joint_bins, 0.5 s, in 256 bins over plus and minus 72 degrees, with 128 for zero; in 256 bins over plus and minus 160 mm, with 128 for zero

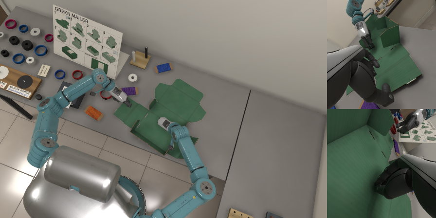R joints 75 27 -86 83 77 -38 -40, 554 -26 17, 32 2 -95, 5 100 4, 0, tips 13 41 123, 20 49 122, 4 50 122. L joints 46 44 -35 85 94 -76 -64, 501 230 49, 2 -14 -99, -12 98 -14, 29, tips 16 -17 107, 16 -78 107, 6 -43 74. Torso joints 273. Base. Camera 146 -209 1381, 32 17 -93, 58 -81 5

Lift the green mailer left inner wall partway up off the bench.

128 128 128 128 128 128 129 0 127 128 128 129 138 131 128 128 128 124 128 125 124 129 133 120 78 128 128 128 128 128 128 128 128 128 128 128 128 128
